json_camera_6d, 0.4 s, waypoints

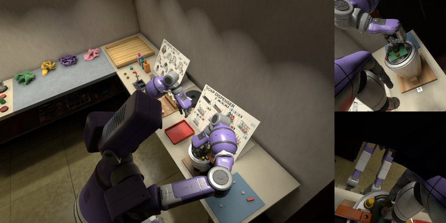R 173 212 1080, 11 67 73, -97 23 -6, 5, tips 15 32 124, 15 62 125, 6 43 74, -10 40 66. L 95 16 1180, 11 67 73, -62 -53 58, 10, tips 15 -29 124, 16 -65 125, 7 -43 74, -10 -41 65. Base. Camera 1151, -11 -67 -74
{"right": {"position": [0.173, 0.212, 1.080], "rotation": [0.212, 0.705, -0.677, -0.971, 0.231, -0.064], "gripper": 0.005, "thumb": [0.015, 0.032, 0.124], "index": [0.015, 0.062, 0.125], "middle": [0.006, 0.043, 0.074], "ring": [-0.010, 0.040, 0.066]}, "left": {"position": [0.095, 0.016, 1.180], "rotation": [-0.775, 0.520, -0.359, -0.622, -0.530, 0.576], "gripper": 0.010, "thumb": [0.015, -0.029, 0.124], "index": [0.016, -0.065, 0.125], "middle": [0.007, -0.043, 0.074], "ring": [-0.010, -0.041, 0.065]}, "base": [0.000, 0.000, 0.000]}

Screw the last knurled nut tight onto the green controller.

{"right": {"position": [0.172, 0.213, 1.080], "rotation": [-0.185, 0.743, -0.643, -0.977, -0.070, 0.200], "gripper": 0.000, "thumb": [0.017, 0.051, 0.117], "index": [0.018, 0.043, 0.118], "middle": [0.006, 0.043, 0.071], "ring": [-0.010, 0.040, 0.063]}, "left": {"position": [0.094, 0.016, 1.179], "rotation": [-0.775, 0.520, -0.359, -0.622, -0.530, 0.576], "gripper": 0.010, "thumb": [0.015, -0.030, 0.124], "index": [0.015, -0.064, 0.125], "middle": [0.006, -0.043, 0.074], "ring": [-0.010, -0.041, 0.066]}, "base": [0.000, 0.000, 0.000]}
